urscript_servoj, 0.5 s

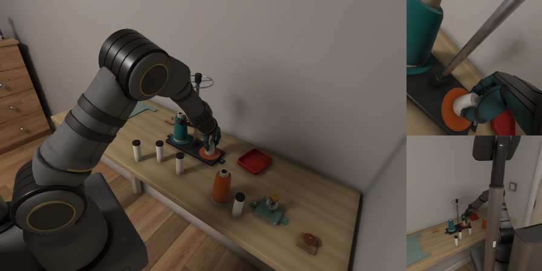R joints 11 34 26 107 111 -10 -124, 546 122 48, 1 0 -100, 96 28 1, 24, tips 13 18 104, 17 55 106, 4 54 106. Torso joints 520. Camera 82 -357 569, 54 61 -58, 78 -63 6
servoj([0.1881, 0.5961, 0.4612, 1.8760, 1.9397, -0.1678, -2.1649])
rq_move(180)
set_thumb([0.013, 0.018, 0.104])
set_index([0.017, 0.055, 0.106])
set_middle([0.004, 0.054, 0.106])
set_torso([0.520])

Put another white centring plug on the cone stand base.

servoj([0.2488, 0.5875, 0.5324, 1.8744, 1.9876, -0.2031, -2.2327])
rq_move(169)
set_thumb([0.013, 0.017, 0.104])
set_index([0.017, 0.057, 0.105])
set_middle([0.004, 0.055, 0.106])
